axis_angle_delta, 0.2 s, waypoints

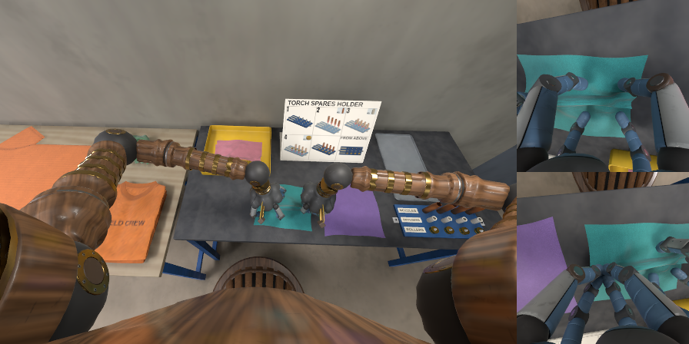R 410 -197 50, 1 11 -99, 77 63 8, 0, tips 0 -10 179, 10 -1 181, -2 10 181, -12 2 179. L 419 -41 26, -2 -20 -98, -64 75 -14, 79, tips 0 49 179, 49 0 179, 0 -50 179, -50 0 179. Base. Camera 104 1 848, 51 2 -86, 3 -100 0

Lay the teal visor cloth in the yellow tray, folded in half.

right position: 0.0 0.0 0.0; gripper: 0.0; thumb: 0.0 3.1 -2.2; index: -4.4 0.1 -3.7; middle: 0.2 -4.6 -3.7; ring: 4.0 -0.1 -3.4
left position: 0.0 0.0 -0.1; rotation: -0.92 -0.38 0.05 0.1; gripper: 8.7; thumb: 0.0 0.7 0.0; index: 0.6 0.0 0.0; middle: 0.0 -0.5 0.0; ring: -0.6 0.0 0.0
base: 0.0 0.0 0.0
